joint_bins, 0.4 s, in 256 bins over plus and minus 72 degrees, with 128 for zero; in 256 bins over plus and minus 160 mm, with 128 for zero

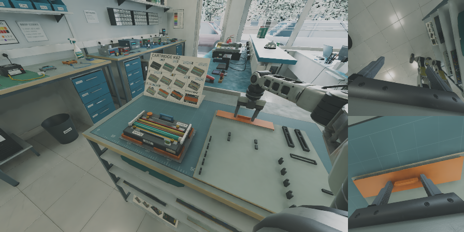R joints 74 70 -77 54 87 -85 33, 434 -598 31, 0 0 -100, -77 -64 0, 74. L joints 2 112 10 113 115 -92 25, 334 390 220, 0 0 -100, 0 -100 0, 110. Torso joints 422. Base. Head -25 37. Camera 119 -37 429, 72 -34 -60, -42 -91 0

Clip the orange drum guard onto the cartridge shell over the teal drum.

128 128 128 128 128 128 128 113 128 128 128 128 128 128 128 255 128 128 128 128 128 128
